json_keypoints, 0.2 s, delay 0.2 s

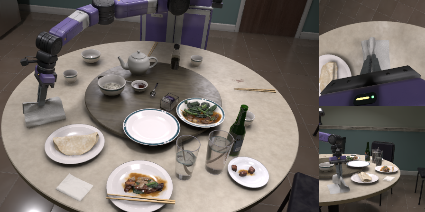R 887 -504 56, 18 -21 -96, -78 -63 0, 6. Camera 1874 44 822, -81 -4 -59, -10 99 6
{"arm": {"points": [866.1, -478.9, 170.8, 897.5, -496.1, 55.5, 877.0, -512.8, 55.5]}}

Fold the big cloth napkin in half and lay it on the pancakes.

{"arm": {"points": [843.2, -492.6, 160.6, 869.5, -513.2, 44.6, 847.7, -526.1, 44.8]}}
